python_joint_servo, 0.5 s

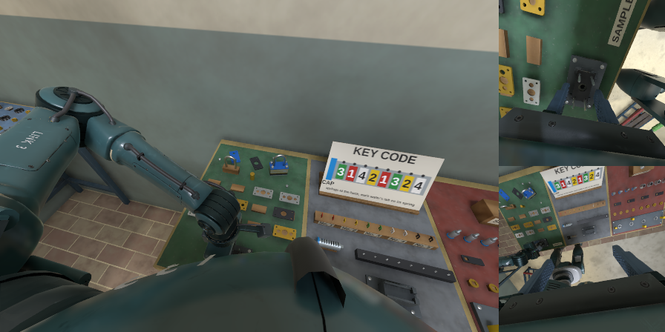R joints 161 46 -121 98 -42 108 -133, 336 -245 1371, 0 0 -100, 0 -100 0, 110. L joints 82 34 -119 132 60 -71 15, 260 112 897, 1 0 -100, -100 0 -1, 46. Torso joints 484. Base. Head 14 48. Camera 106 19 1410, 65 16 -74, 24 -97 0
right.servo_j([2.804, 0.804, -2.110, 1.714, -0.730, 1.891, -2.323])
right.gripper.move(0.110)
left.servo_j([1.432, 0.593, -2.079, 2.308, 1.055, -1.235, 0.263])
left.gripper.move(0.046)
torso.move(0.484)
base.move(0.000, 0.000, 0.000)
head.move(0.246, 0.837)

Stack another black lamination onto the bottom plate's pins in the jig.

right.servo_j([2.804, 0.805, -2.110, 1.715, -0.731, 1.890, -2.324])
left.servo_j([1.599, 0.606, -1.992, 2.101, 1.368, -1.213, -0.297])
head.move(0.245, 0.836)
